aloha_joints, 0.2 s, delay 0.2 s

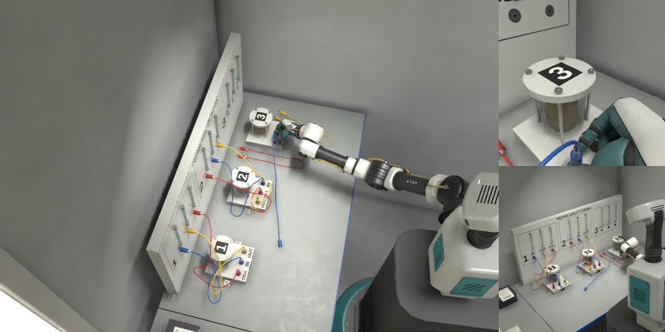R joints 40 31 47 4 -40 73, 629 -602 69, 56 13 -82, 30 -95 5, 2, tips 15 35 125, 16 59 126, 7 45 62, -10 43 56, -22 42 51. Torso joints 312. Base. Camera 560 613 1762, 8 -53 -85, -99 -13 -1
[0.704, 0.550, 0.819, 0.078, -0.695, 1.268, 0.02, 0.015, 0.035, 0.125, 0.016, 0.059, 0.126, 0.007, 0.045, 0.062, -0.010, 0.043, 0.056, -0.022, 0.042, 0.051, 0.312, 0.000, 0.000, 0.000]

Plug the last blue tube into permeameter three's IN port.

[0.706, 0.547, 0.792, 0.090, -0.660, 1.269, 0.00, 0.017, 0.051, 0.120, 0.019, 0.043, 0.121, 0.007, 0.045, 0.063, -0.010, 0.043, 0.056, -0.022, 0.042, 0.051, 0.312, 0.000, 0.000, 0.000]
